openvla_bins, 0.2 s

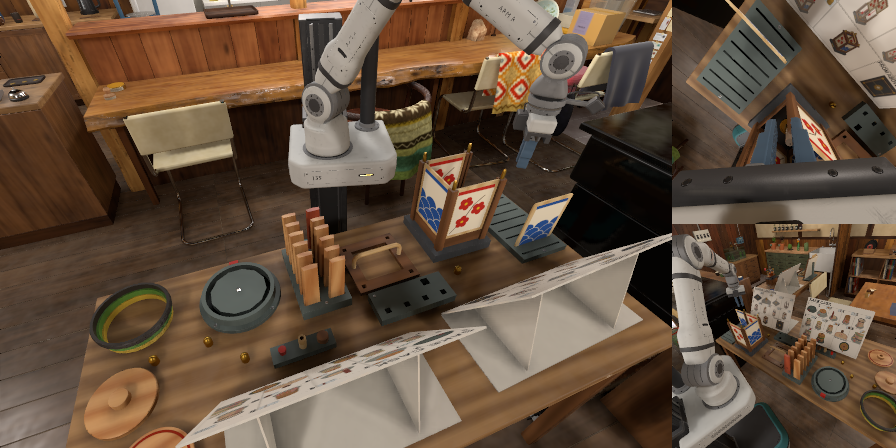R 438 -150 777, 2 75 66, -34 63 -70, 16. Base. Camera 693, -2 -74 -67

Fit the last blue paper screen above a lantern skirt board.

167 136 132 128 94 97 36 128 128 128
